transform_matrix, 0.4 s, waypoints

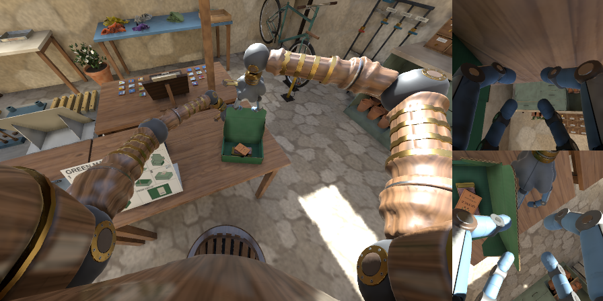R 746 -36 1138, 42 0 -91, 65 -70 30, 72, tips 0 -46 179, 46 0 179, 0 45 179, -46 0 179. L 844 -28 873, -1 -70 -71, 68 52 -52, 57, tips 0 40 178, 37 0 178, 0 -37 178, -36 0 178. Base. Camera 110 7 1627, 56 6 -83, 10 -99 0
right matrix: 0.633 0.651 0.419 0.746 0.715 -0.699 0.004 -0.036 0.295 0.297 -0.908 1.138; gripper: 0.072; thumb: 0.000 -0.046 0.179; index: 0.046 0.000 0.179; middle: 0.000 0.045 0.179; ring: -0.046 0.000 0.179
left matrix: -0.736 0.677 -0.007 0.844 0.484 0.520 -0.704 -0.028 -0.473 -0.521 -0.710 0.873; gripper: 0.057; thumb: 0.000 0.040 0.178; index: 0.037 0.000 0.178; middle: 0.000 -0.037 0.178; ring: -0.036 0.000 0.178
base: 0.000 0.000 0.000

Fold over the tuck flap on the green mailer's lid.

right matrix: 0.633 0.652 0.418 0.747 0.716 -0.698 0.004 -0.037 0.295 0.297 -0.908 1.137; gripper: 0.071; ring: -0.046 0.000 0.178
left matrix: -0.704 0.711 -0.011 0.840 0.481 0.465 -0.743 -0.059 -0.523 -0.528 -0.669 0.862; gripper: 0.060; thumb: 0.000 0.040 0.179; index: 0.040 0.000 0.179; middle: 0.000 -0.040 0.179; ring: -0.039 0.000 0.179
